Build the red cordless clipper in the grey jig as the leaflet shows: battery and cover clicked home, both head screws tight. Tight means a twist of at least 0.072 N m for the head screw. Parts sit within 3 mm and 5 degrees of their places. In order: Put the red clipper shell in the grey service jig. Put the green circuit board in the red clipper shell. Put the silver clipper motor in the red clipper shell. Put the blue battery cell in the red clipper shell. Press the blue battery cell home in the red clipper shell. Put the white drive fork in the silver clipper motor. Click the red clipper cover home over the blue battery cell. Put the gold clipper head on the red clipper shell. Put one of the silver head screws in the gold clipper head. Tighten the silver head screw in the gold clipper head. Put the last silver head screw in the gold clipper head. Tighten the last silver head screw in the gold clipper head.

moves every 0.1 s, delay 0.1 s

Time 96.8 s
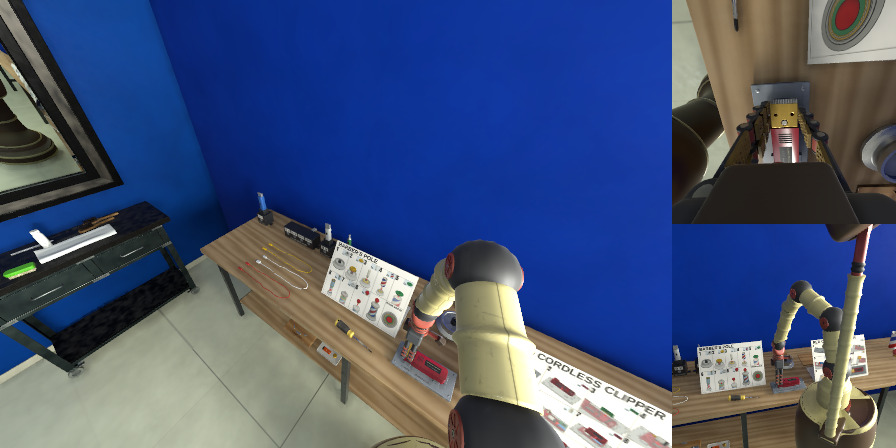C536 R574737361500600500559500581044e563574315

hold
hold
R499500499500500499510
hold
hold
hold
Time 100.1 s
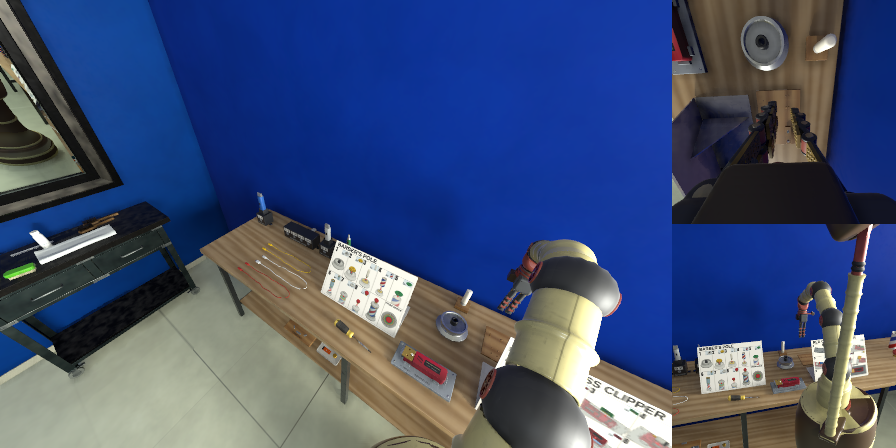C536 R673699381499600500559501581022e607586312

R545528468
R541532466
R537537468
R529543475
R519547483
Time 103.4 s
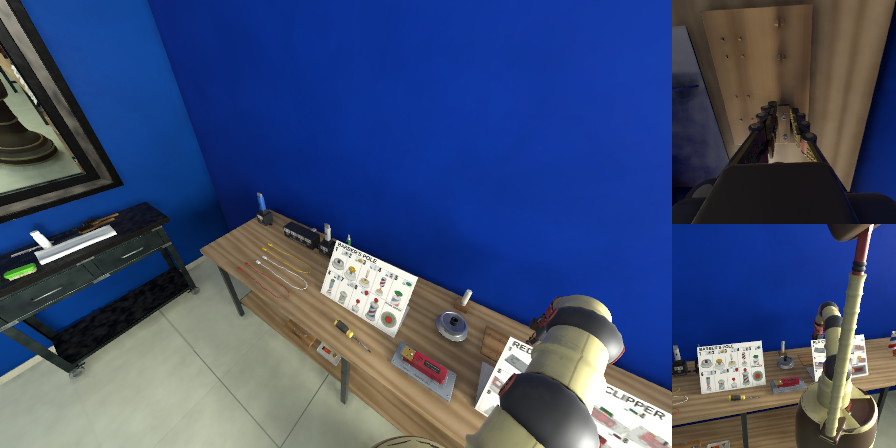C536 R697743363500600500560500580022e626616310

hold
hold
hold
hold
hold
hold
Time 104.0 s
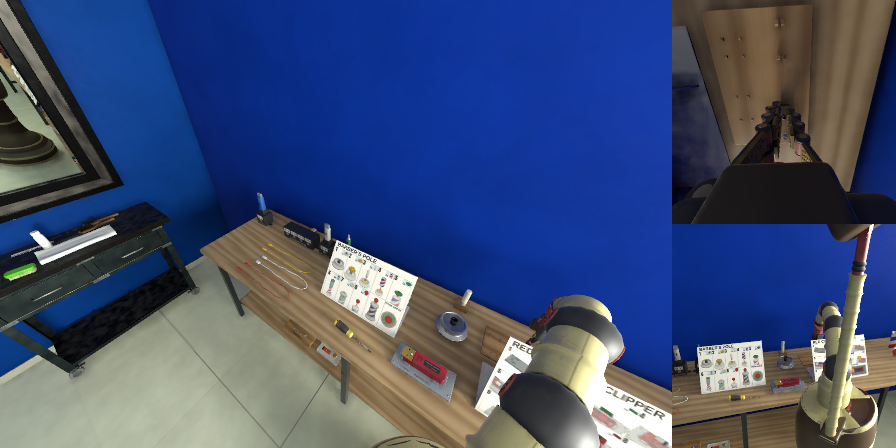C536 R697743363500600500560500580009e626616310

hold
hold
hold
R499490499
R499482499
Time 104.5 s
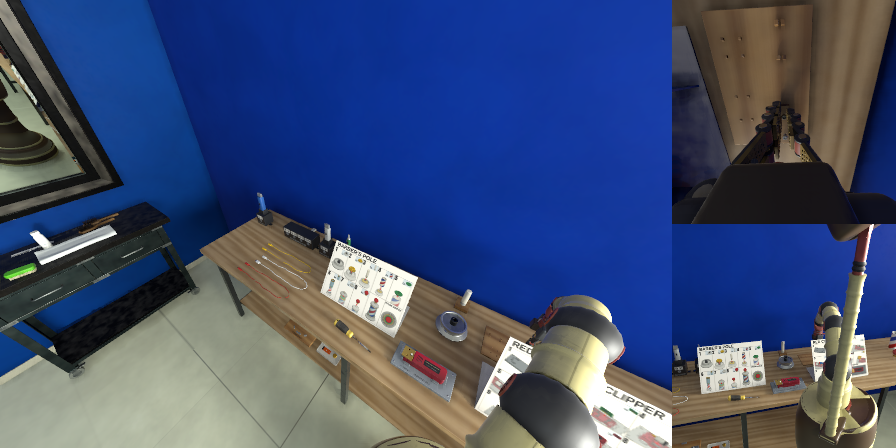C536 R697743363500600500560500580008e626616309

R499474499
R498468499500499500500
R494457503500497500500
R488449508500494501500
R478447516499489501500
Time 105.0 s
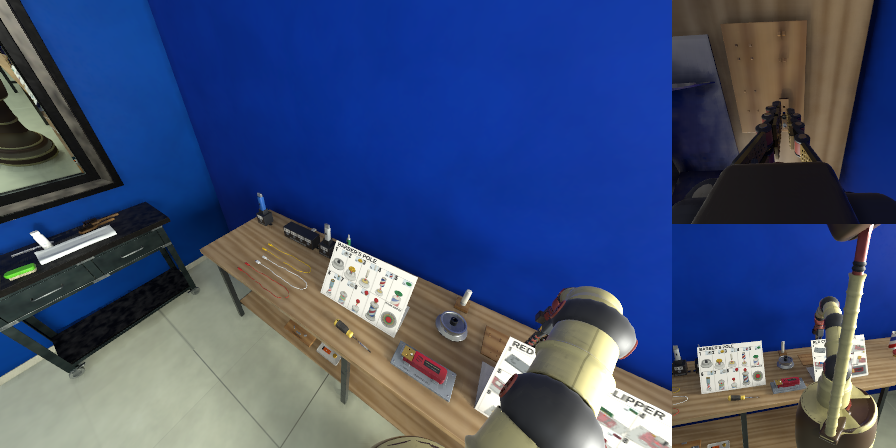C536 R696725364501600501557499582008e621602308

R469451524499485501500
R462457529499482500500
R459461529500480500500
R454465524500478501500
R448469518500477501500
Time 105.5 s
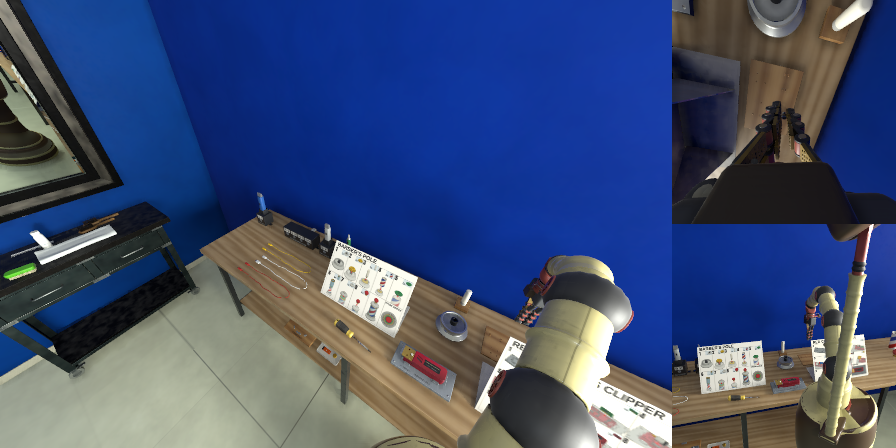C536 R680704377501600500533500594008e610589311

R443476509500477501500
R439483500500476501500
R438489492500477501500
R438494487500478501500
R439498482500479502500
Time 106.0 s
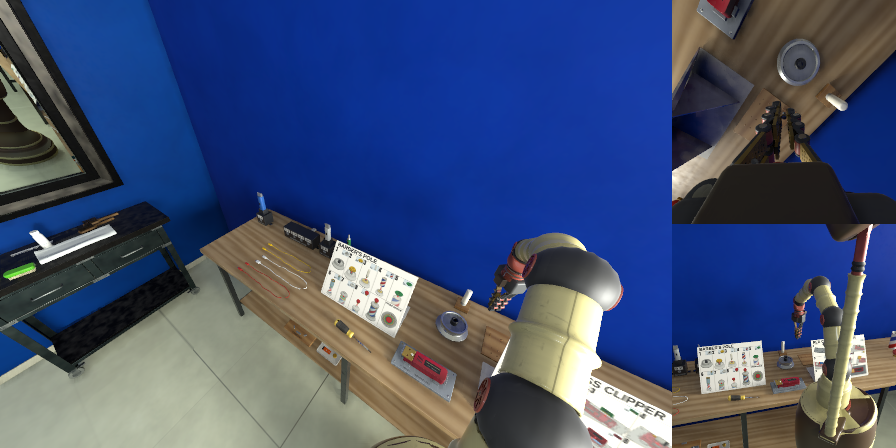C536 R647693380501600500485500599008e588569306

R440502479499479501500
R441504478499479501500
R440506479500480501500
R441509479500480501500
R441512479500479501500
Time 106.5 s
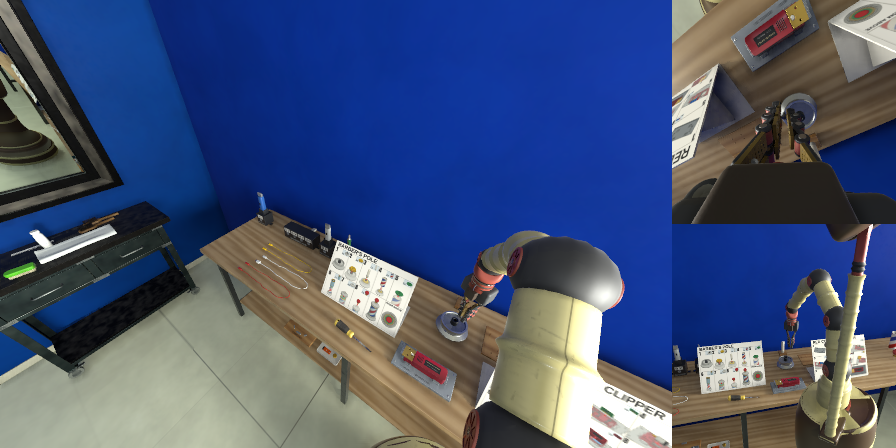C536 R614695370501600501448500586008e572559298

R442516480500479501500
R444520480499480501500
R446526481499480501500
R450530483500481502500
R457535485500483502500
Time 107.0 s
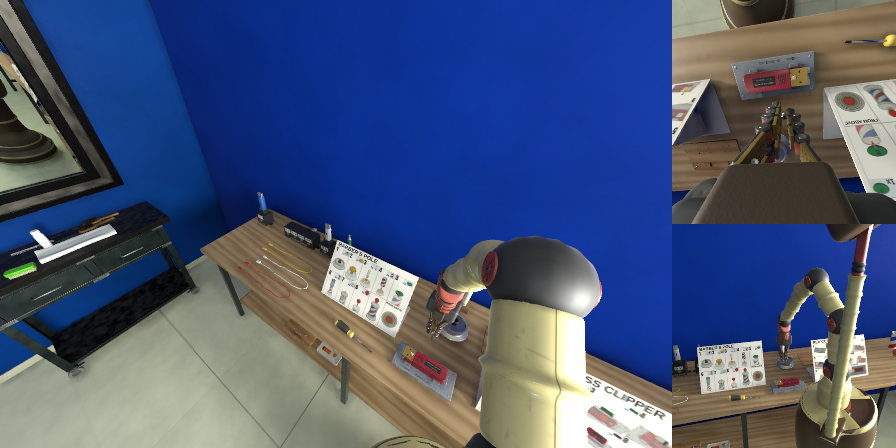C536 R587705361501600500422501562008e562557296

R466538488500487501500
R480539493501493501500
R493535497501497501500
R500527499
R501519499
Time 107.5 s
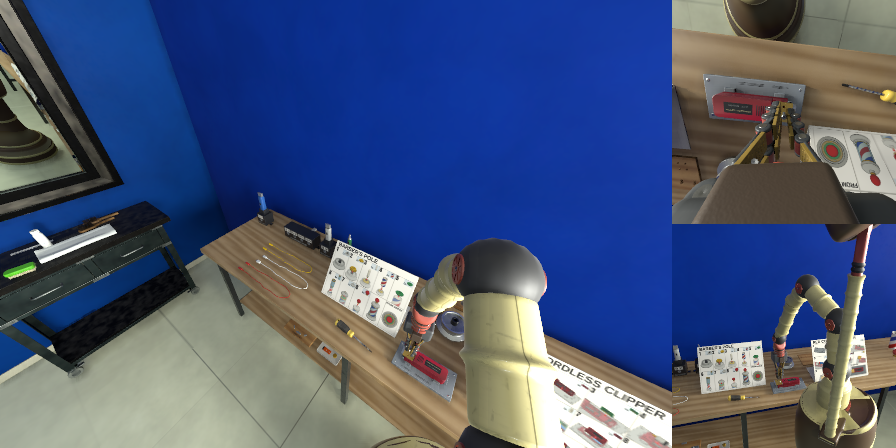C536 R572726356500600500411500545008e560566306

R500509499
hold
hold
hold
R500499499
